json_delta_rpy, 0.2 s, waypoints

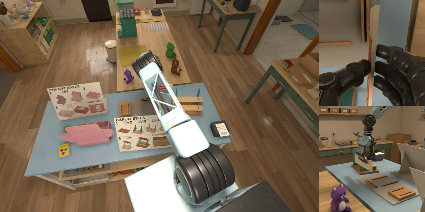R 917 -208 184, 8 -3 -100, 94 -32 8, 0, tips 0 -12 175, 30 11 178, 0 11 178, -30 11 178. Camera 7 171 1216, 53 -26 -80, -43 -90 0

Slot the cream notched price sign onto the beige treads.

{"arm": {"position": {"x": -51.0, "y": -110.3, "z": 74.9}, "rotation": {"roll": 0.2, "pitch": 0.5, "yaw": -3.6}, "thumb": {"thumb_x": 0.0, "thumb_y": 19.7, "thumb_z": -10.2}, "index": {"index_x": 0.0, "index_y": -11.1, "index_z": -4.7}, "middle": {"middle_x": 0.0, "middle_y": -10.0, "middle_z": -4.4}, "ring": {"ring_x": 0.0, "ring_y": -11.5, "ring_z": -4.9}}}
